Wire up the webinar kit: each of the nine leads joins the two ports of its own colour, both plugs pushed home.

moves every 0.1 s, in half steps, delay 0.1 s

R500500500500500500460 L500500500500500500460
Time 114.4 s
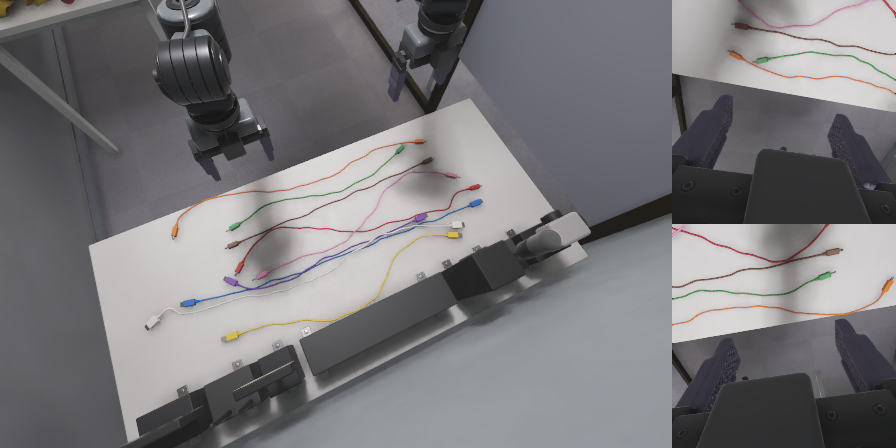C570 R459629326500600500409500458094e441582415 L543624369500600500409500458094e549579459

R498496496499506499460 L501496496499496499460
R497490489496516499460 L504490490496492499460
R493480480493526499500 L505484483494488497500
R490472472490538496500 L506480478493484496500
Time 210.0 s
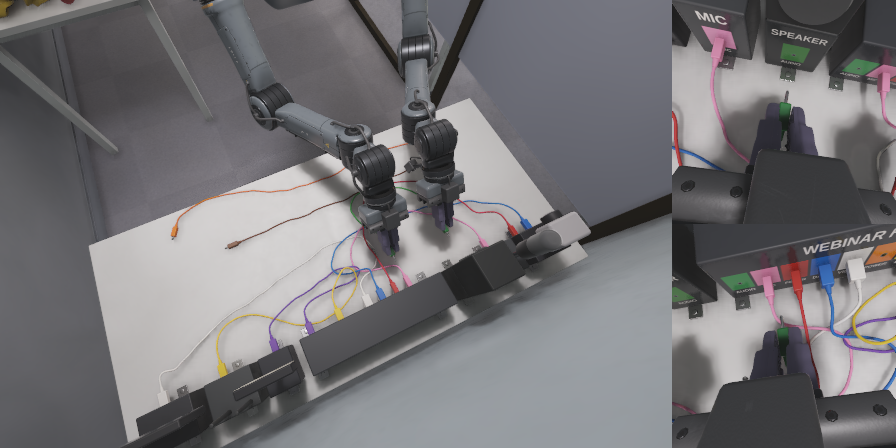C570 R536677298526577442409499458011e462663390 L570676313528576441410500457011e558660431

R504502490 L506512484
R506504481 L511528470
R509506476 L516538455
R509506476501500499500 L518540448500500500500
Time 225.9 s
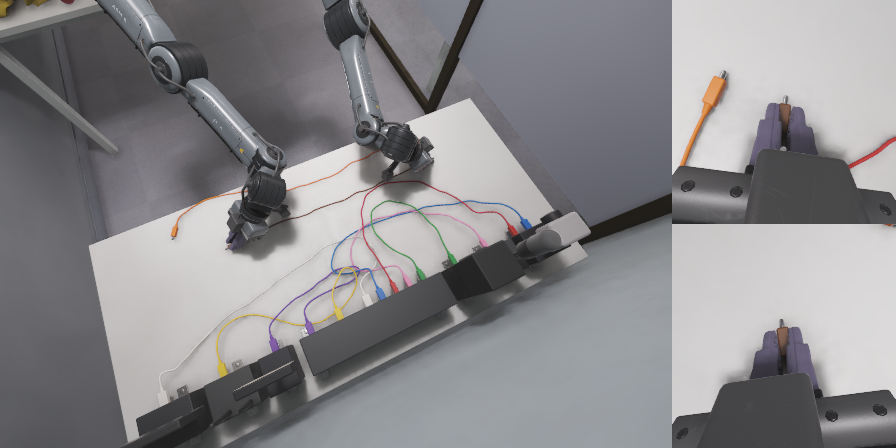C570 R436696306447577465445500583011e415634391 L572696372558577528544500410011e510640435

R506458503500498500500 L496456496
R519438503499490501500 L485436486500510500500
R529432507499478501500 L471430479501522501500
R540448510500464500500e478514491 L456450471501534501500
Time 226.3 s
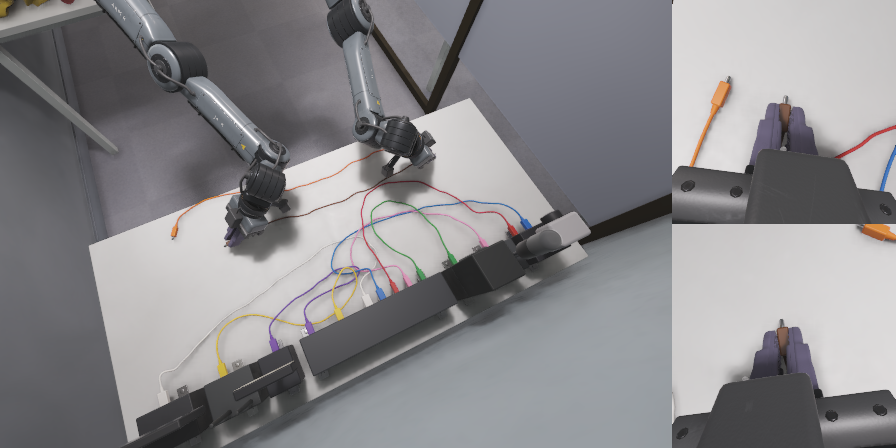C570 R439686307449577461440500580011e416632390 L569685370559577524538499408011e515638437

R546472509500456500500e454532482 L448476465501544501500
R544486508500452500500e440542480 L440490464500550500500
R546494509501448501500e437544486 L440494462499552501500
R549496509501448501500e445544498 L446494461500552503500
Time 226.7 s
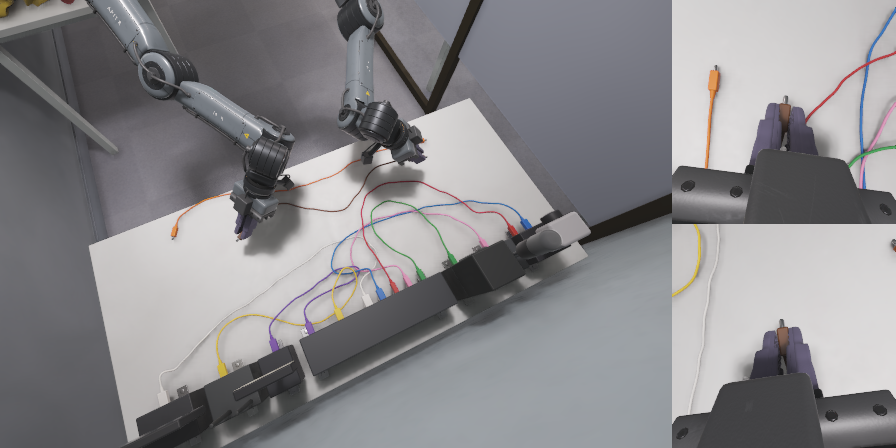C570 R449680309465577446416500554011e404641386 L557680362564577503505500400011e519643443

R550496508500448500500 L446494461500550500500
R548496506499448499500 L444496460500550500500
R548494506499450499500 L443496461500552503500
R547494505500450500500 L443494461500552503500
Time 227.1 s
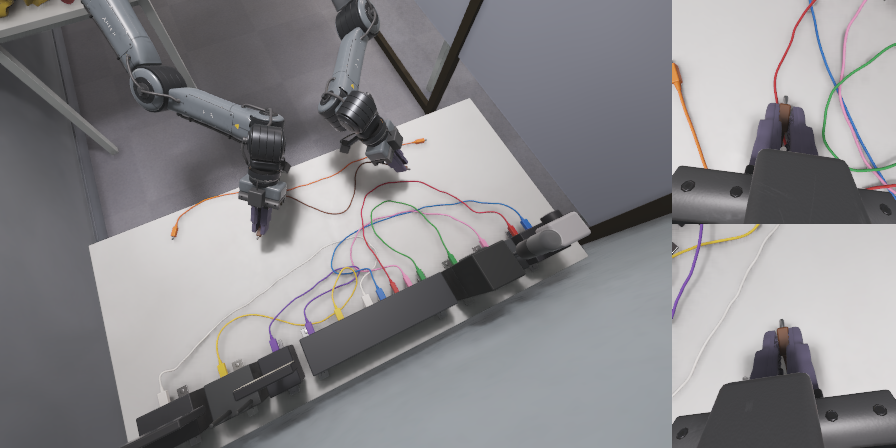C570 R460679311489577437401500517011e397650391 L545679353559578479465500406011e515652448

R548494506500450500500 L444494460500550500500
R548494506499450499500 L444494460500550500500
R547494505500450497500 L446494461499550501500
R543496507501454499500 L452496467499546501500
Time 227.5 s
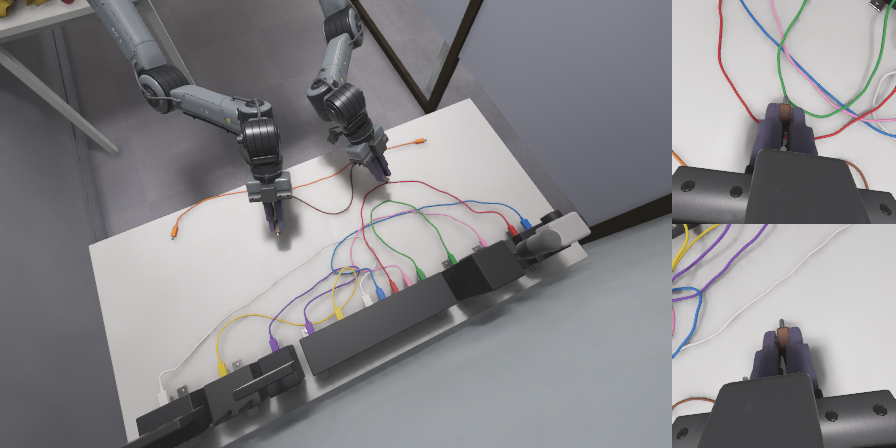C570 R471678312513577437402500479011e398658400 L532677345545579458432500427011e503660450

R537496507500460500500 L459496471500540500500
R529498504500470500500 L469496477500530500500
R520498502500480500500 L478498485500520500500
L488498492
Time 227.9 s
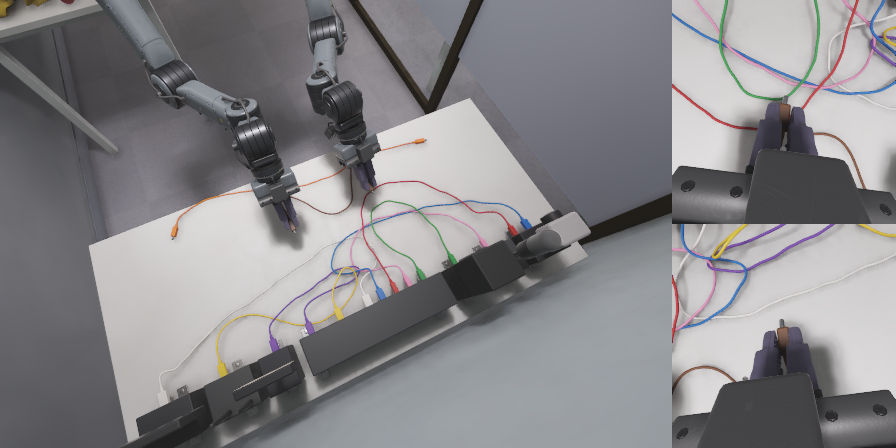C570 R478677313530577444412500453011e401660405 L524677339532579447415500448011e494663450

hold
R500500500
hold
B501500500
B505496499
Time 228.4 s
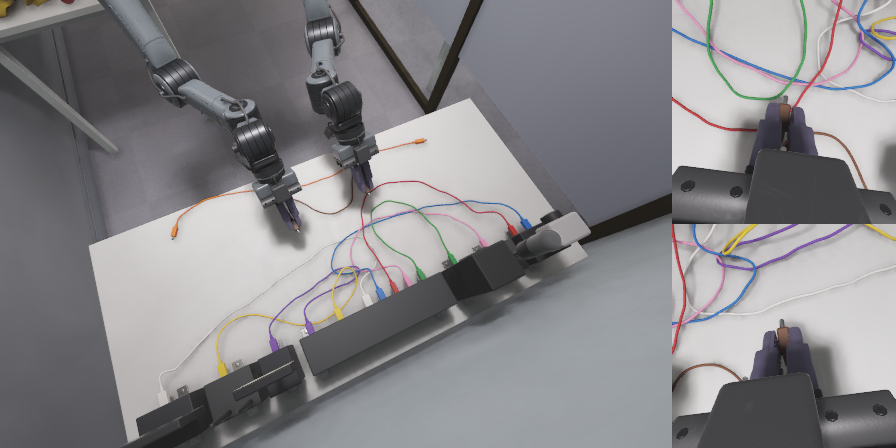C570 R479677313531577444413500451011e401660405 L523676338531579446413500450011e494663450

B514487496
B524478493
B532470491
B538464490
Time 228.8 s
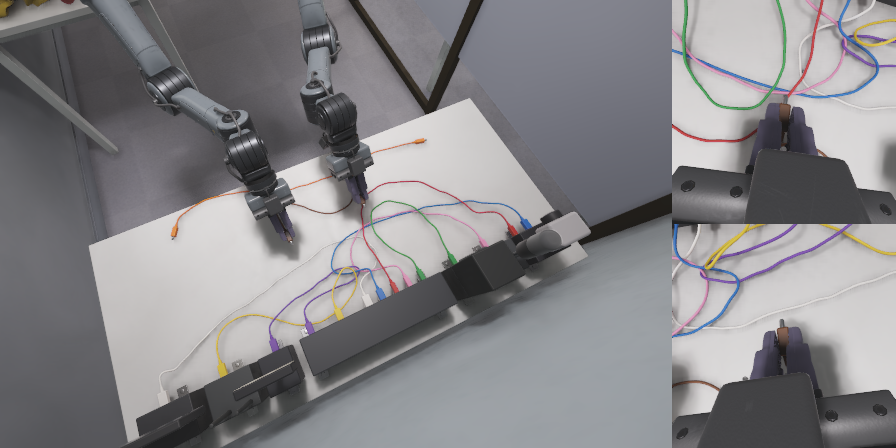C570 R472677300530577444412500453011e396660393 L516676324530579446413500452011e490663436

B542460489
B544459488
B543460488
B540462489
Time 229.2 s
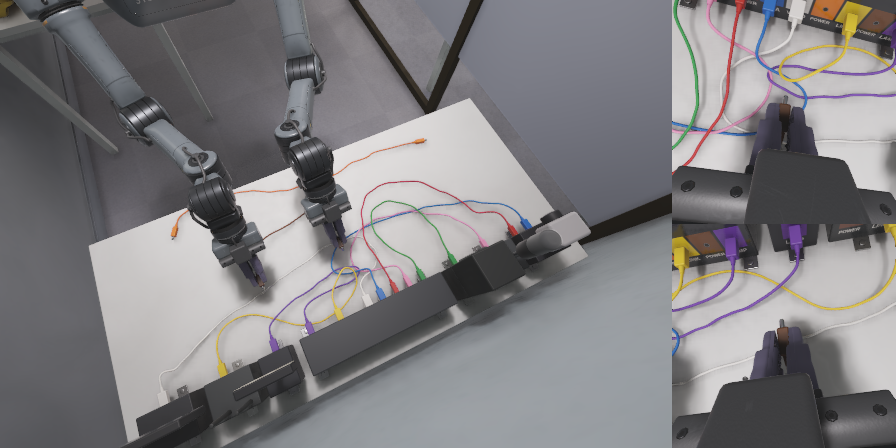C570 R458677276528577443410500456011e387660375 L504676299528579445411500454011e482663416

B535467490
B529473492
L503502506 B520481495
B508490498
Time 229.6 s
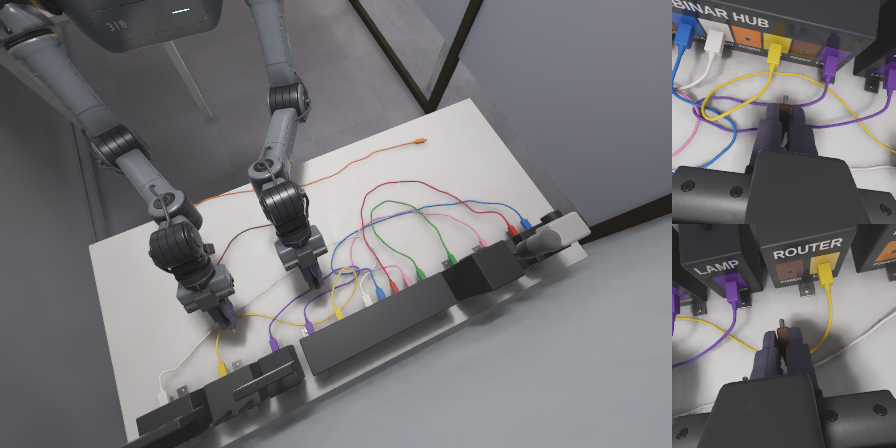C570 R445676254527577442409500458011e376660352 L491676275527579444410500457011e472663390

hold
L502504510500502500500
hold
hold
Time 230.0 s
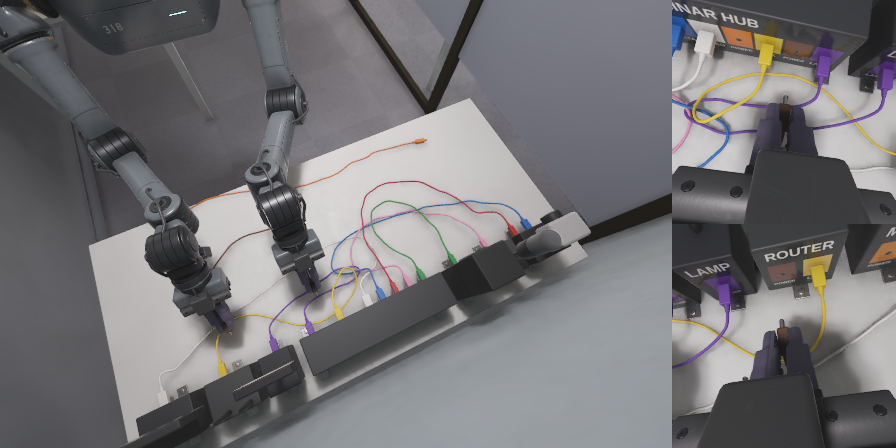C570 R445677255527577442409500458011e375660352 L491677277526579444410500457011e471664390

hold
hold
hold
hold
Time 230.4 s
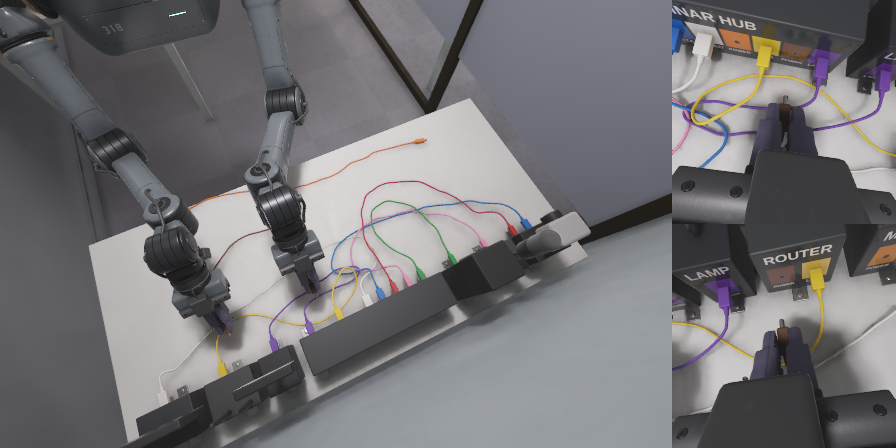C570 R445677255527577442409500458011e375660352 L491677276526579444409500458011e471664390

hold
hold
R505512486 L505512486
R510528468 L510528468
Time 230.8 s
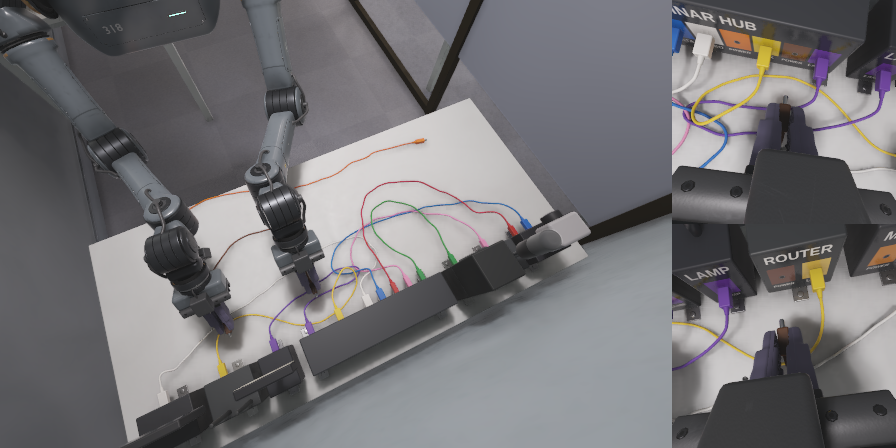C570 R445678253526577442409500458011e376659352 L491678275526579444409500458011e470663389

R515538451 L515538451
R516540444 L516540444
R518530454 L514530453
R514516470 L511516467
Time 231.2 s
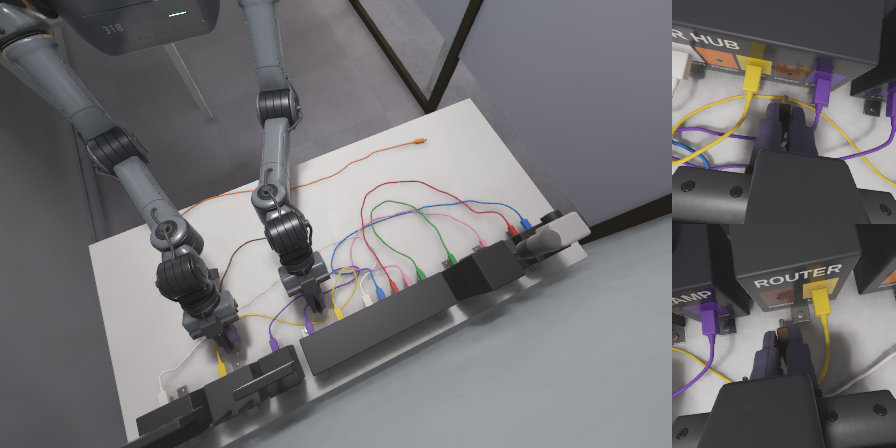C570 R449686243526577442409500458011e381652347 L494686264526579444409500458011e467658382

R508506486 L506506484
L501502496
R499500501 L500502500500502500500
hold
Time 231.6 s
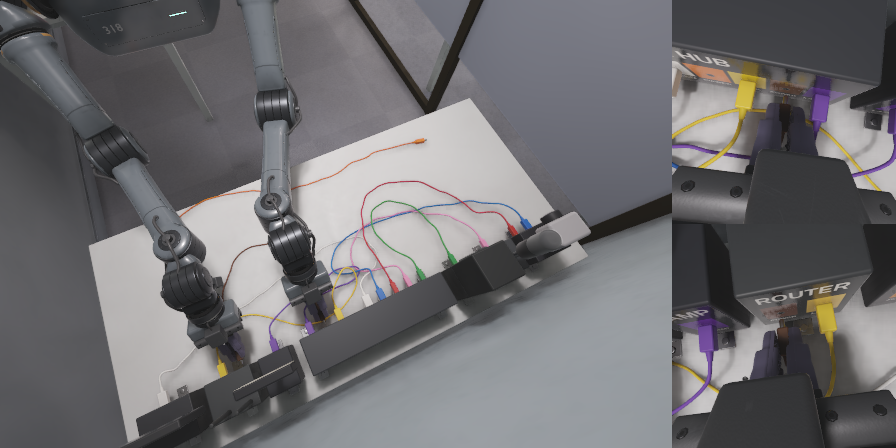C570 R450687241527577442409500458011e382650345 L495687262526579444409500458011e467656380

hold
R503500494 L503498497497500500500
R505500491501500499500 L504498496496500499500
R505498491 L504500493
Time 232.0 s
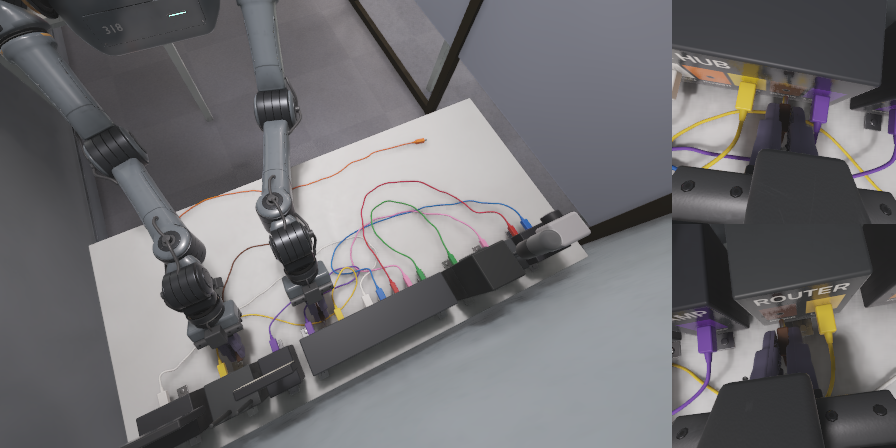C570 R450687240527577442409500458011e383649345 L496686261526577442409499458011e466656380

R504500490499500499500 L505500491499500499500
R505496486 L507496487
R506494484497500500500 L506494484499500499500
R509488478496500499500 L510490480496500499500
